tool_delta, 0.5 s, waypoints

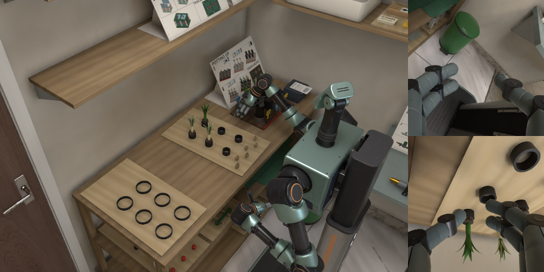R 184 1284 1611, -52 85 0, -5 -3 -100, 24, tips 0 -21 145, 12 20 146, -12 20 147. L 290 1395 1086, 59 53 61, 77 -60 -21, 44, tips 0 31 145, 12 -30 147, -12 -30 147. Base. Camera 1409, 0 67 74, 100 0 0

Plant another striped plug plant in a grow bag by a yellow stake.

R415614568480497462499t500501500i500500500m500501500 L500500500500500500501t500500500i500499500m500499500 B500500500
